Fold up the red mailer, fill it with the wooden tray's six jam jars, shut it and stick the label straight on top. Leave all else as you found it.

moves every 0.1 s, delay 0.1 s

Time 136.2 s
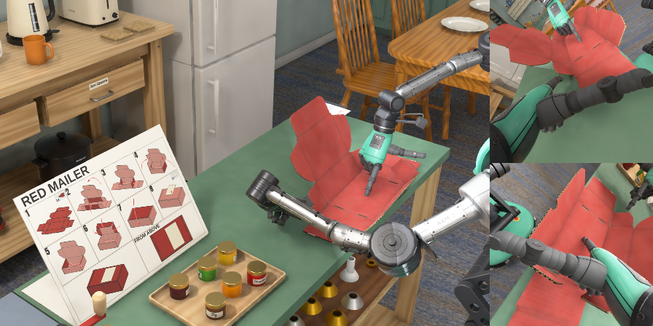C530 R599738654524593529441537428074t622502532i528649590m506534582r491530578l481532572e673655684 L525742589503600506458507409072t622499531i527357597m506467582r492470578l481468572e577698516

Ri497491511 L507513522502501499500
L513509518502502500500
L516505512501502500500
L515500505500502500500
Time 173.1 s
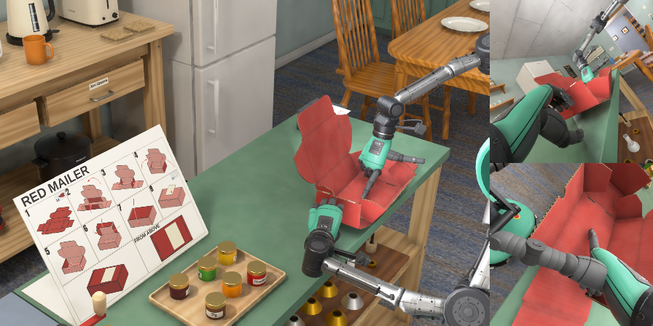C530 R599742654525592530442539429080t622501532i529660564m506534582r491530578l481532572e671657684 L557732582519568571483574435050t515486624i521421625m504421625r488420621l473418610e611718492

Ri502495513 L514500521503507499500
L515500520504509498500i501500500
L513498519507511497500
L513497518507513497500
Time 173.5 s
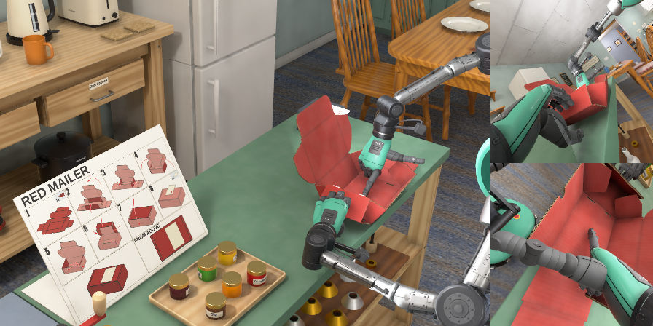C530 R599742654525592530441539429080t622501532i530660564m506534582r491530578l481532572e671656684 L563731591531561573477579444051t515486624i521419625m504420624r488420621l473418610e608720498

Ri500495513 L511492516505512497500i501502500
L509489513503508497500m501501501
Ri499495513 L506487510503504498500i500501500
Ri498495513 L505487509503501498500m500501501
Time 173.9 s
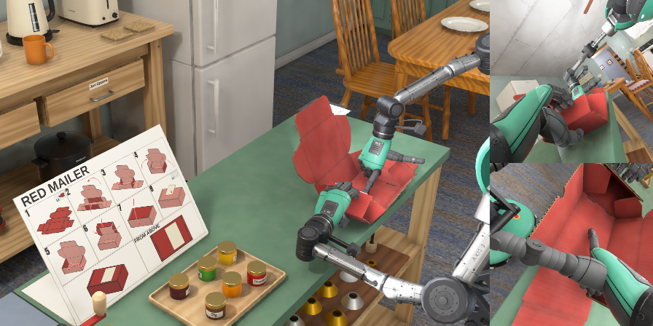C530 R599742654525592530441539429080t622501532i530660563m506534582r491530578l481532572e671657684 L567727596542555572473583452051t515486624i522421625m504420625r488420621l473418610e605721505

L505489509t500499501
Ri498495513 L504492507
Ri499495513 Lt500496501i500499500
Lt500495500
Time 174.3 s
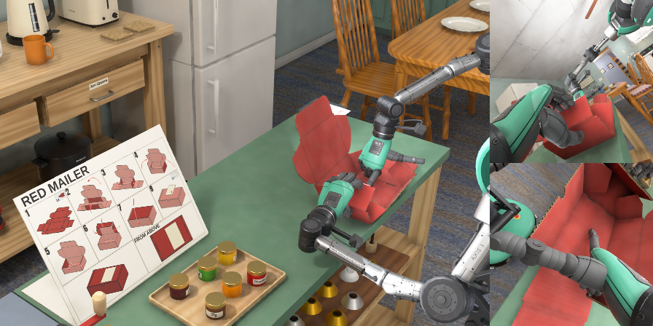C530 R599742654525592530442539429080t622501532i529660563m506534582r491530578l481532572e671656684 L569723599543553573474585454053t515489625i521421625m504421626r488420621l473418610e605722505

Ri500496512 L500500501t500498500i500501500m500501500r500502500l500501500
Ri501496512 Lt500494499i499503500m500502499r500507500l500506500
Ri502496512 Lt500493499i499504500m500503499l500507500
Ri502495513 L501500502499500501500t500492499i500504500m500503499r500505500
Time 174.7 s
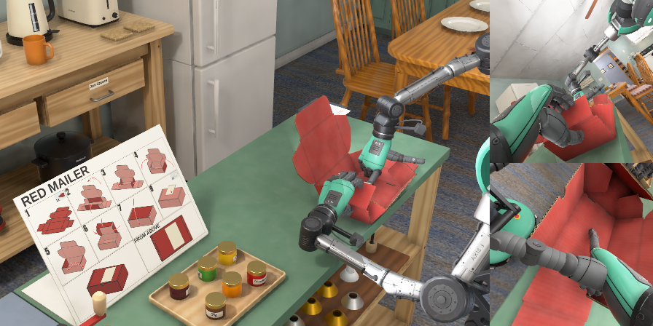C530 R599742654525592530442539429081t622501532i529660563m506534582r491530578l481532572e671656684 L569723599543553573474585454050t515488625i521423625m504422625r488424621l473422610e605722505

L501500503t500492500i500504500m500503500r500503500l500504500
L501500503499500501500t500493499m500503500r500503500l500503500
L501500503499500501500t500493499i500503499m500503500r500503500l500503500
Ri500495513 L501499503498500501500t500493499i500504499m500504500r500504500l500503500
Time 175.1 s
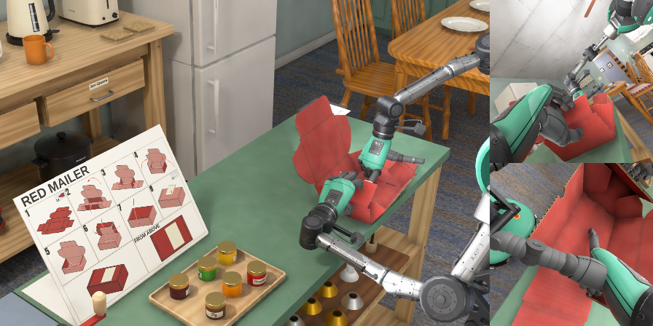C530 R599742654525592530441539429080t622501532i530660563m506534582r491530578l481532572e671656684 L570723600542555572473584453041t515483624i521427625m504426625r488429621l473427610e605721505

Ri499495513 L500499502498500501500l500503500
L500499501498500501500t500494499i500502500
Ri498496512 L500499501498500501500t500494500i500502501m500502500r500502500l500502500
Ri498496511 L501499502497500501500t500494500m500502500l500502500
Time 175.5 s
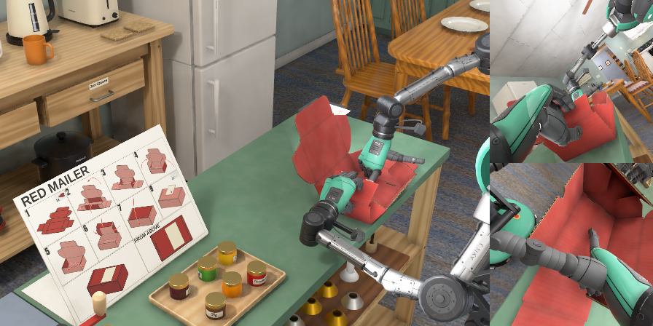C530 R599742654525592530441539429080t622501532i529660563m506534582r491530578l481532572e671656684 L570723601541557571472582450035t515480624i521431625m504429625r488433621l473430610e604721505

Ri499497510 L501499502497500502500t500494500i500502500m500503500r500502500l500502500
L500498501497500502500t500493499i500503499m500503500r500503500l500503500
Lt500493499i500504500m500503500r500503500l500503500
Ri500496513 Lt500493499i500503500m500503500r500503500l500503500
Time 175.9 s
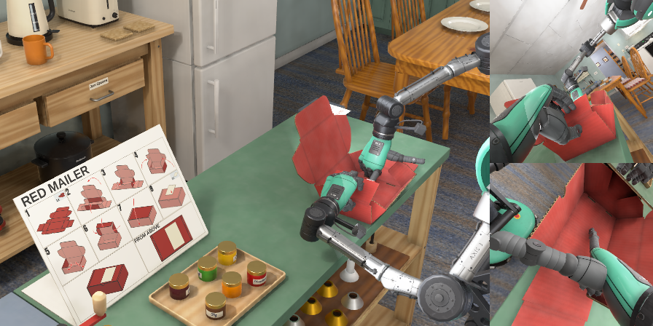C530 R599743654525592530442540429081t622501532i529660562m506534582r491530578l481532572e671656684 L570722601540561568470579447029t515477624i521434625m504432625r488436621l473433610e603720504

Ri501495513 Li500502500l500503500
Lt500494499i500502500m500503500r500503500l500503500
Ri502495513 Lt501494499i500502500
Li500502500m500503500r500502500l500502500
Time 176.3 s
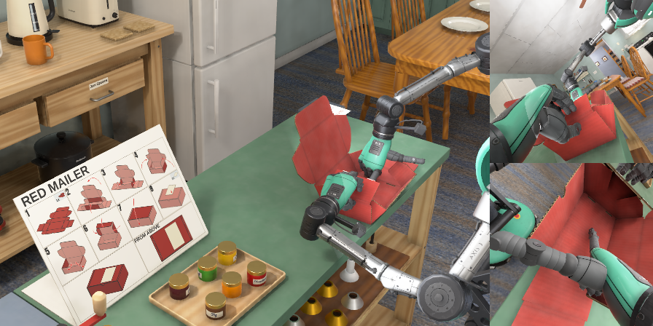C530 R599742654525592530442539429080t622501532i529660563m506534582r491530578l481532572e671656684 L570722601540561568470579447023t515473624i521437625m504435625r488439621l473437610e603720504

Ri502496511 Lt500494499i500502499m500503499r500502500l500502500
Ri501496511 Li500502499m500503499
Ri500497510 L500502501i500502500r500502500l500502500
L500503501
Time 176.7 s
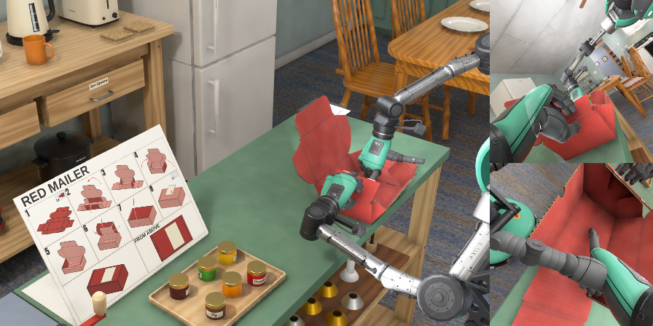C530 R599742654525592530441539429080t622501532i530660563m506534582r491530578l481532572e671656684 L570722601540561568470579447018t515471624i521439624m504437625r488441621l473439610e603720504

Ri499497509 L500504501m500502500
Ri499497511 L500504500
Ri499496512
Ri499496513 Lt500501500i500501499
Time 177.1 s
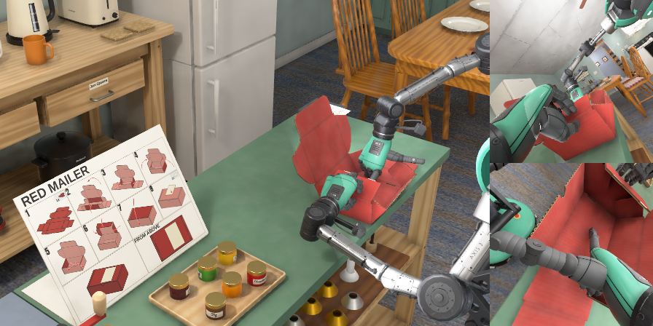C530 R599742654525592530442540429081t622501532i529660562m506534582r491530578l481532572e671656684 L570723601540561569470579447016t515468623i521438625m504436626r488442621l473440610e604720504

hold
Ri500495513 Lt500503501i500499500m500502500
hold
Ri501495513 Li500497501m500500499r500493500l500494500
L500503501m500500499
R502501501i502496511 L500503501r500494500l500494500
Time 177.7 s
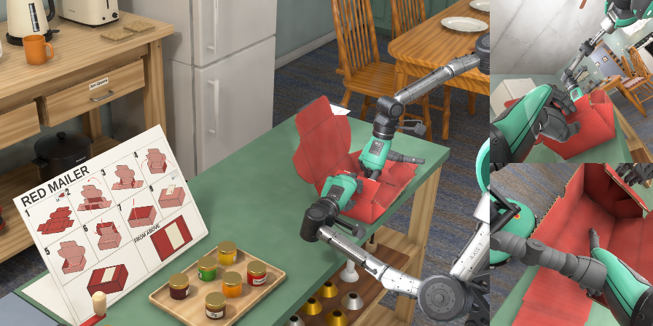C530 R599742654525592530442539429080t622501532i529660563m506534582r491530578l481532572e671656684 L570723601540561569470579447021t515471624i521436625m504434625r488437621l473436610e604720504

R501488500
R501484500i502497510
R500490500i501498506 L500503500m500503500
Ri498498507
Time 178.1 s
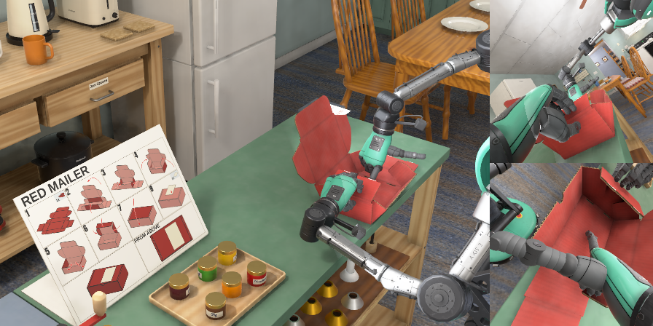C530 R600738654527590533443543430079t622501532i531657573m506534582r491530578l481532572e671654683 L570723601540561569470579447022t515472624i521435626m504433626r488435621l473433610e604720504

Ri497497508
R500499500500500500500i497495510 Lm500504499
R500491500499500501500i498493512 L500503501m500505499
R500482501498500501500i497493512 Li501500500
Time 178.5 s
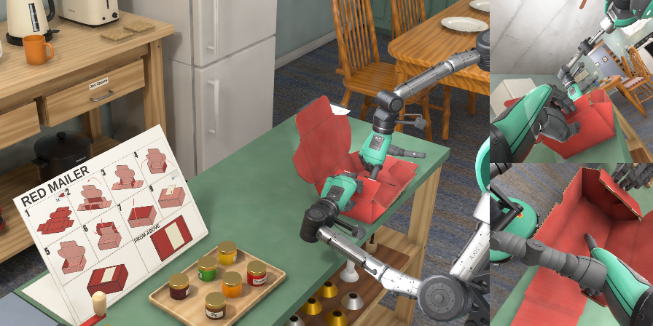C530 R600735654527591532443542430076t622501532i528650587m506534582r491530578l481532572e671654684 L570723601540561569470579447022t515472624i521435626m504433626r488435621l473433610e604720504

R500476501498500502500i498494509 Lm501506498
R499475500498501502500i499495508
R499470494498507502500i500495506
R498464487498514502500i501497504e506480499 Lm500506498
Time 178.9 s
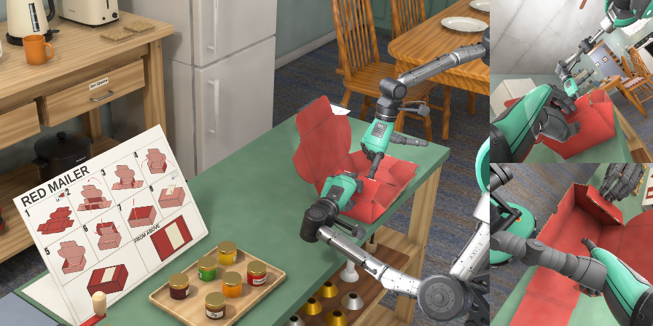C530 R599725653525592529439538431073t622501532i526645596m506534582r491530578l481532572e675650685 L570723601540561569470579447022t515472624i522435626m505433625r488435621l473433610e604720504

R497460484499518502500 Li499500499
R497460484499518501500 Lm500507498
R496462485498518501500
R495464487498518502500e503480495 Li500500501m500507499
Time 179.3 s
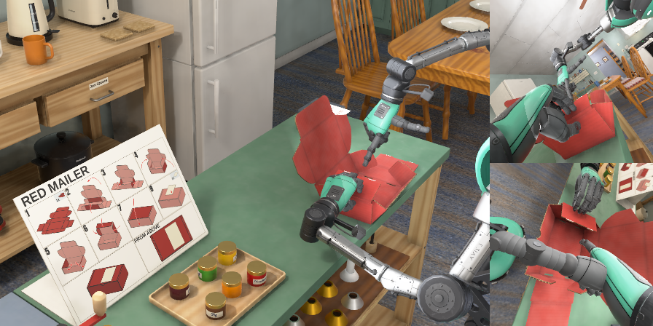C530 R598707645530594518420535451072t622501532i527643597m506534582r491530578l481532572e677641684 L570723601540561569470579447022t515472624i521435625m504434625r488435621l473433610e604720504

R492468491499518503500
R490472494499518503500
R487476497499518503500 Lm500507498
R485478499499519504500
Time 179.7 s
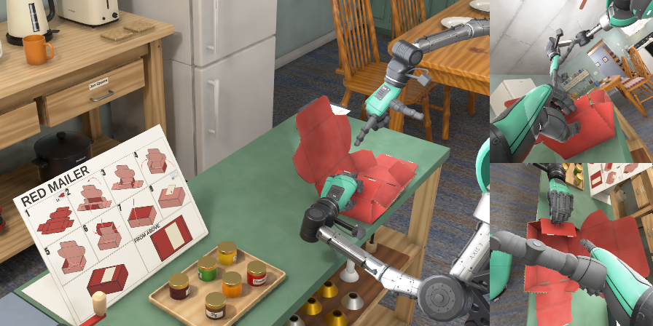C530 R595696643529595510409531471072t622501532i527643597m506534582r491530578l481532572e677634681 L570723601540561569470580447022t515472624i521435626m504434626r488435621l473433610e604720504

R485479500500519504500
R485479500500519504500e496484491
R485479500500518504500e495484490 L500503500m500508498
R485479500500518504500e496485490
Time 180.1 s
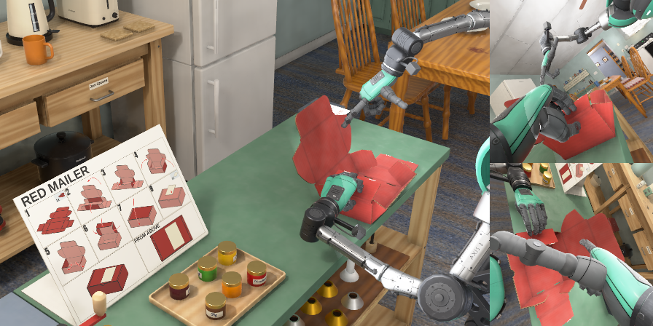C530 R588687642525597502403525498072t622501532i527643597m506534582r491530578l481532572e676628678 L570723601540561569470580448021t515472624i521435626m504435625r488435621l473433610e604720504

R486480500500519504500
R486480499500518504500
R491487500500511502500
R497495500500504501500 L500503501
